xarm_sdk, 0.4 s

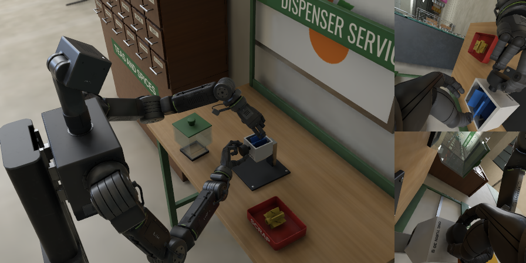R 581 61 899, 100 8 0, -7 91 41, 35, tips 13 15 104, 20 62 105, 5 62 104, -9 36 47, -18 35 43. L 644 67 960, 48 4 -88, -8 100 0, 37, tips 13 -14 104, 20 -64 105, 6 -64 105, -9 -34 55, -18 -32 50. Base. Camera 1 -973 1945, 29 73 -62, 91 -42 -7
right.set_servo_cartesian([581.3, 61.4, 899.2, 90.6, 65.9, 95.3])
right.set_gripper_position(366)
right.move_thumb(12.8, 14.6, 104.2)
right.move_index(19.6, 61.7, 105.1)
right.move_middle(4.8, 62.2, 104.5)
right.move_ring(-8.7, 35.8, 47.1)
right.move_little(-18.3, 35.1, 42.5)
left.set_servo_cartesian([644.0, 66.5, 959.9, 179.9, 28.7, -175.2])
left.set_gripper_position(392)
left.move_thumb(12.5, -14.3, 104.4)
left.move_index(19.8, -64.2, 104.9)
left.move_middle(5.7, -63.9, 105.1)
left.move_ring(-8.6, -33.9, 55.1)
left.move_little(-18.1, -32.4, 49.6)
base.move(0.0, 0.0, 0.0)

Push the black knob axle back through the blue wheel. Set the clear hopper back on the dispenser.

right.set_servo_cartesian([581.2, 60.6, 898.3, 90.7, 65.9, 95.4])
right.set_gripper_position(444)
right.move_thumb(12.7, 9.3, 104.2)
right.move_index(19.7, 67.0, 105.2)
right.move_middle(4.7, 67.1, 104.6)
right.move_ring(-9.0, 35.2, 47.0)
right.move_little(-18.0, 35.1, 42.4)
left.set_servo_cartesian([646.1, 66.9, 958.5, 179.9, 28.6, -175.2])
left.set_gripper_position(397)
left.move_thumb(12.4, -14.4, 104.4)
left.move_index(19.8, -64.3, 104.8)
left.move_middle(5.7, -63.9, 105.0)
left.move_ring(-8.7, -33.9, 54.3)
left.move_little(-17.6, -32.5, 49.3)
base.move(0.4, 0.1, 0.0)
